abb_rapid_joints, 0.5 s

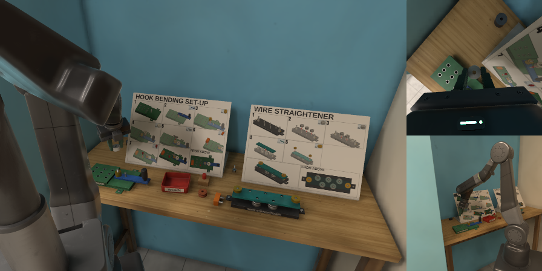R joints 10 20 95 6 46 -25, 519 -128 107, 34 2 -94, 20 -98 5, 29. Torso joints 377. Base. Camera -418 -97 659, 80 -35 -50, -39 -92 1
MoveAbsJ [9.9,19.5,95.1,6.2,46.3,-25.2], vmax, fine, tool0;
g_MoveTo 28.8;
Set_torso [377.3];
Set_base [0.0,0.0,0.0];

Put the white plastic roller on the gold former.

MoveAbsJ [19.2,12.8,106.2,17.9,45.4,-48.4], vmax, fine, tool0;
g_MoveTo 0.0;
Set_base [0.1,0.2,0.0];
